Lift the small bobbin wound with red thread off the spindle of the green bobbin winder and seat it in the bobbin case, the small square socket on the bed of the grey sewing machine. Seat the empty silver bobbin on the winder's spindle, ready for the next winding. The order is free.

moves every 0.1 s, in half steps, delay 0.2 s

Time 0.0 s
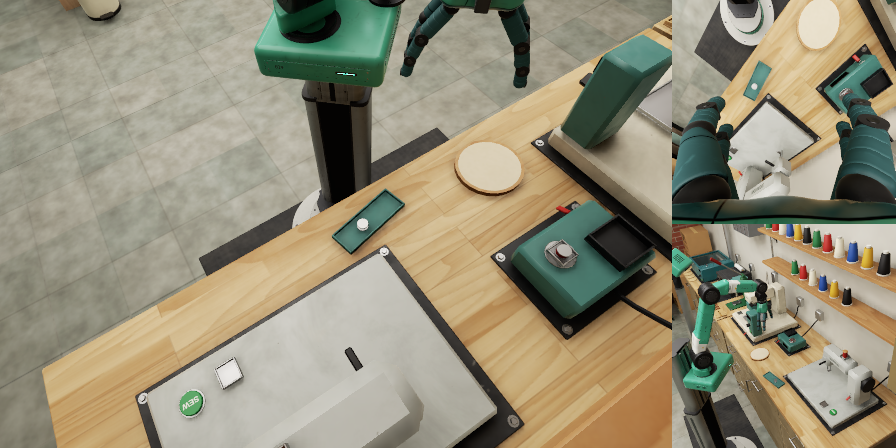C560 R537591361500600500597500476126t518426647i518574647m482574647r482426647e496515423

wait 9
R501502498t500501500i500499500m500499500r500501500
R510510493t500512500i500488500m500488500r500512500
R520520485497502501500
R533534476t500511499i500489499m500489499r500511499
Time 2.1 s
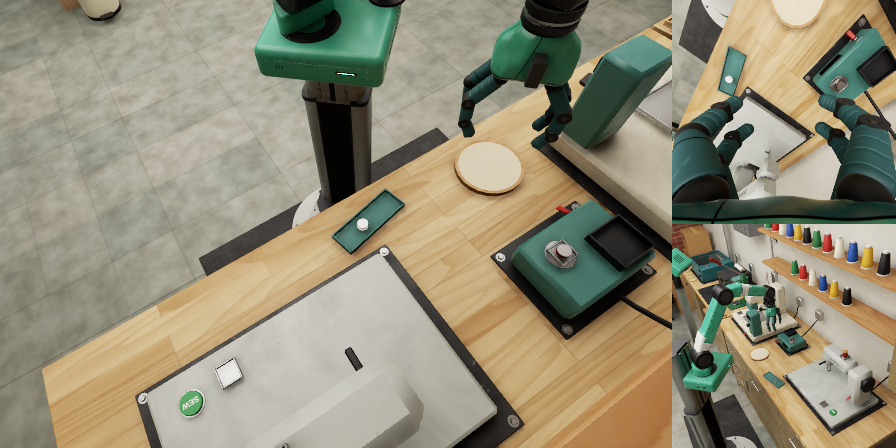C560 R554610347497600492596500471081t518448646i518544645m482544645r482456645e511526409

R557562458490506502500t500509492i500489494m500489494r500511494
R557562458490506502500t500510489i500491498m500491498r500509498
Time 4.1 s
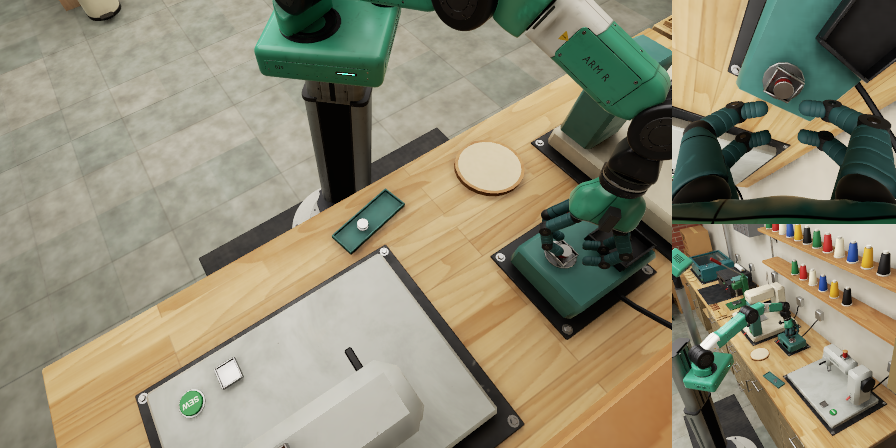C560 R589658320489596475591500459030t518477630i518523630m482523630r482477630e543579387

hold
hold
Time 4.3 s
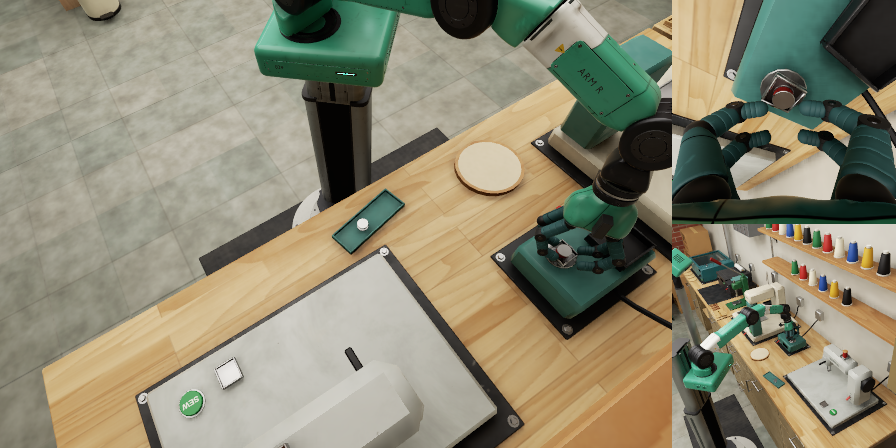C560 R589663320489596475591500459030t518477630i518523630m482523630r482477630e544582386

R500500500
Rt500510500i500495500m500495500r500505500
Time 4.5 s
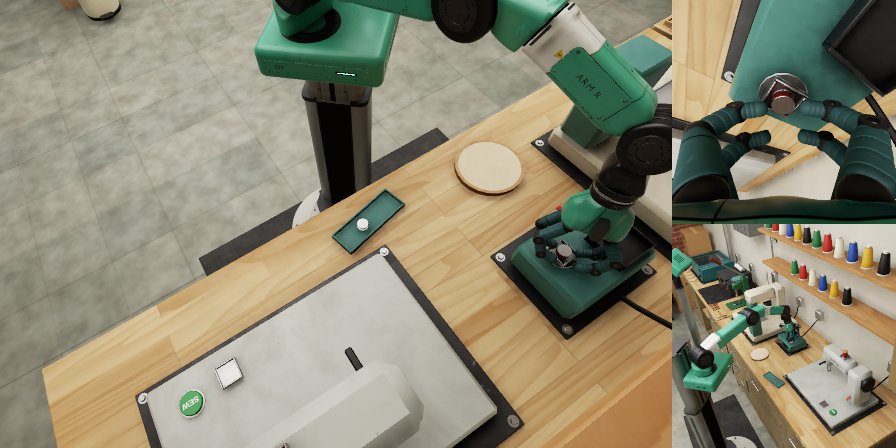C560 R589664320489596475591500459030t518477630i518523630m482523630r482477630e544583386

hold
Rt500504500i500495500m500495500r500505500
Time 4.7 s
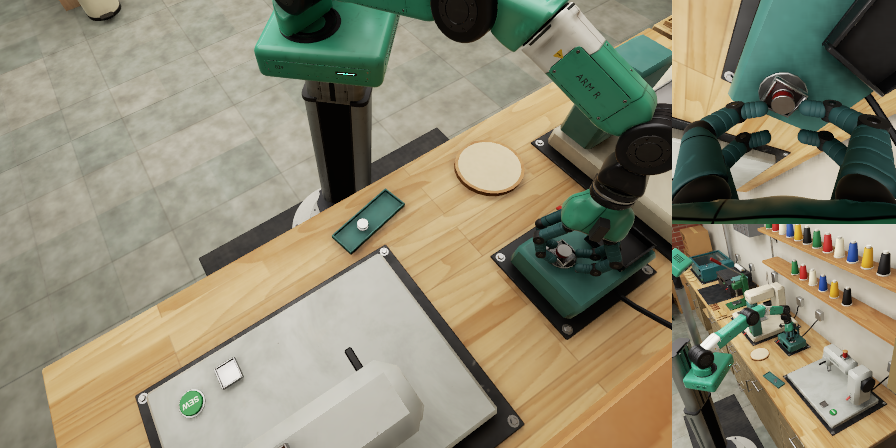C560 R589664320489596475591500459030t518477630i518523630m482523630r482477630e544582386

Rt500496500i500500501m500495500r500505500
Rm500495500r500505500
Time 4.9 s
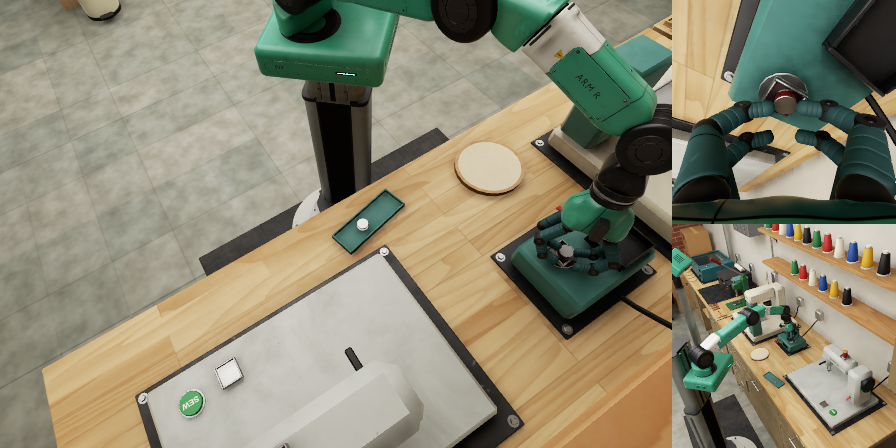C560 R589664320489596475591500459020t518485631i518520631m482519630r482481630e544582386

Rt500498499i500499499m500499499r500501499
Rt500503498i500494497m500497498r500503498
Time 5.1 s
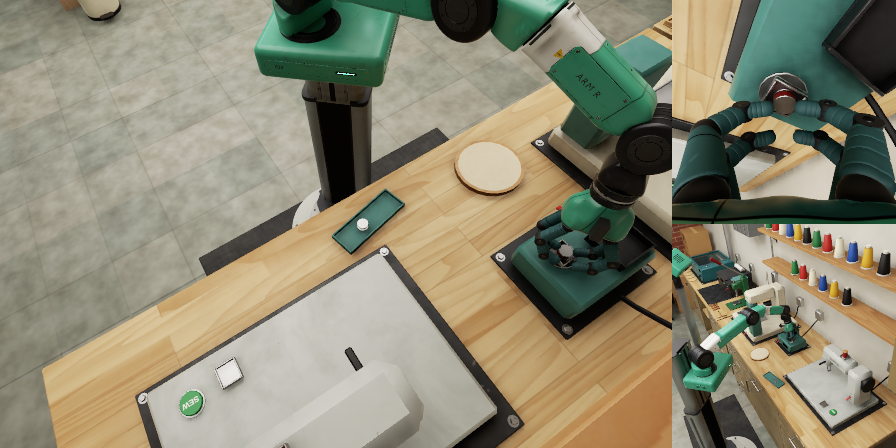C560 R589664320489596475591500459021t518482631i518519631m482517630r482483630e544582386

Rt500506498i500491496m500495497r500505497
Rt500505501i500496501m500498501r500502501
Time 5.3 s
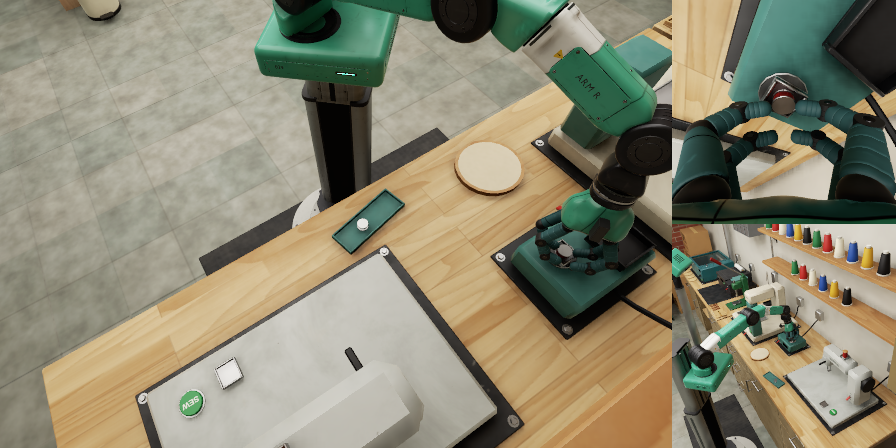C560 R589664320489596475591500459022t518481630i518519631m482515630r482485630e544582386

Rt500501500i500499500m500500501r500500501
Rt500503499i500496498m500499500r500501500
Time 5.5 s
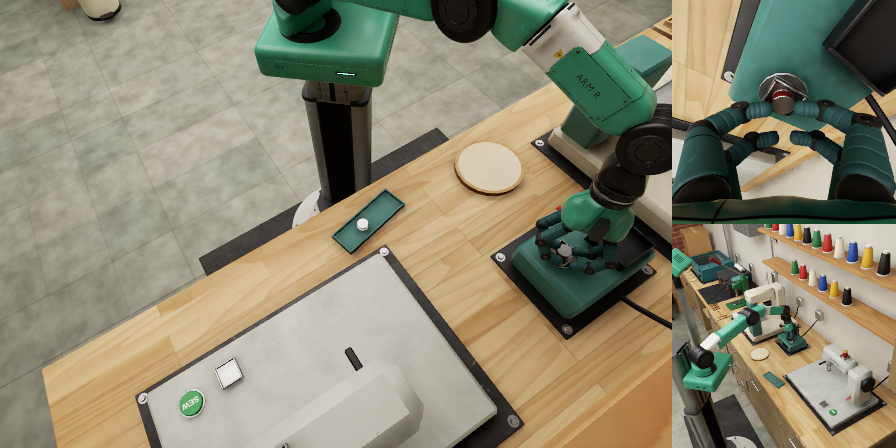C560 R589664320489596475591500459019t518482630i518517630m482512628r482488628e544582386

Rt500504497i500492495m500495497r500505497
R500498500t500505497
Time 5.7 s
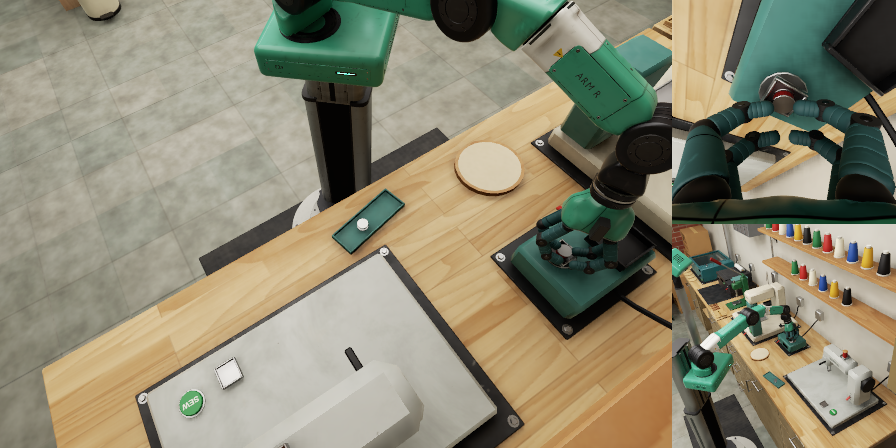C560 R589664320489596475591500459019t518483631i518517631m482513630r482487630e544582386

R500488500t500507497i500490496m500494498r500506498
R500472500
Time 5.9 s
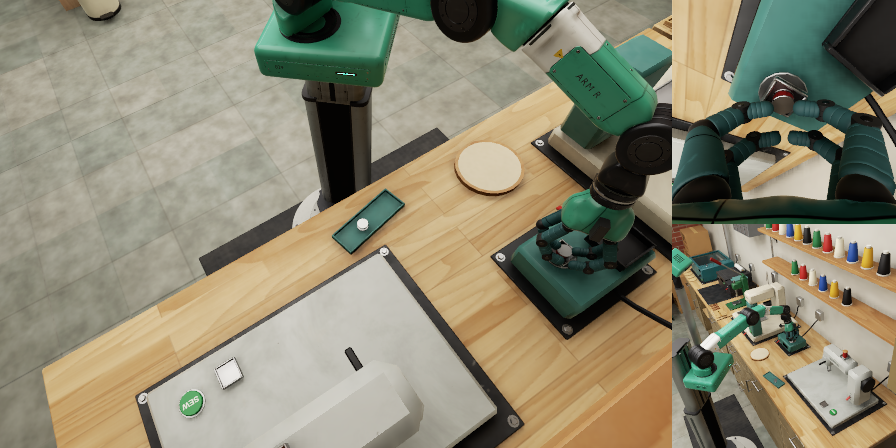C560 R589664320489596475591500459019t518483630i518517630m482510628r482490628e544582386

R500456500m500498500r500502500
R500450500
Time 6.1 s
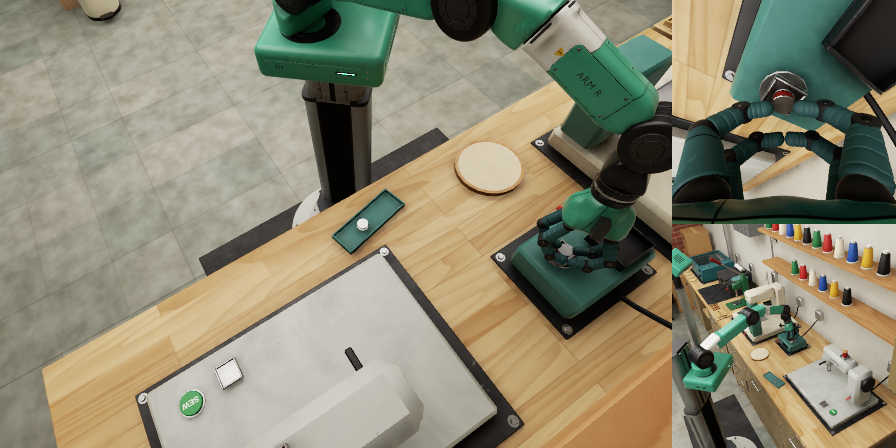C560 R589663320489596475591500459018t518483631i518517630m482507627r482493627e544582386

R500456500t500506497i500492496m500501500r500499500
R500470500499500502500t500505498i500493497m500501501r500499501
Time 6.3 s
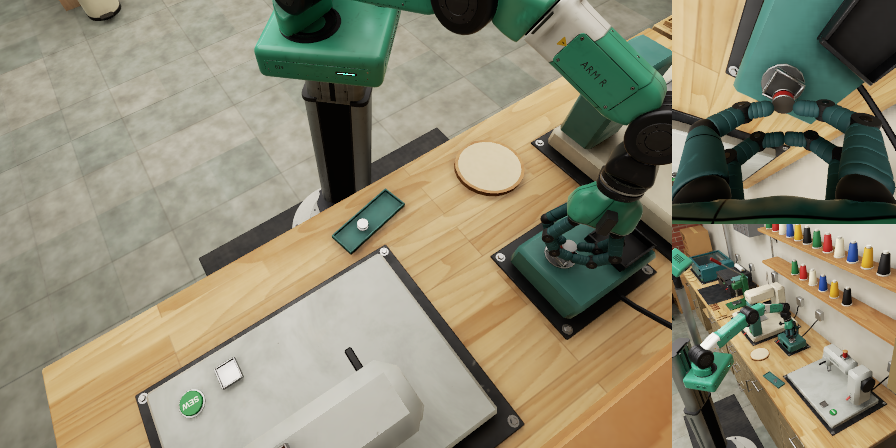C560 R589658320489596475591500459018t518483631i518517631m482507627r482493627e543580387

R500486500t500504498i500494498m500502501r500498501
Ri500495498m500503501r500497501
